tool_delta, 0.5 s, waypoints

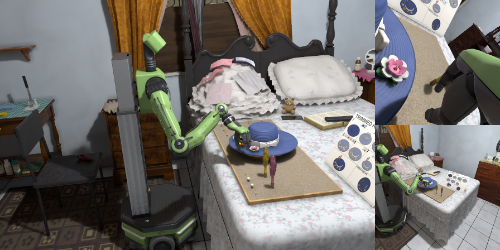R 235 745 1555, 2 96 -28, 81 -18 -57, 19, tips 15 23 124, 15 70 126, 6 43 74, -10 40 66. Base. Camera 872, -3 36 93, 100 7 0

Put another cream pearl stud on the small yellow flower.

R365604596521489566499t500500500i500500500m500501500r500500500 B500500500
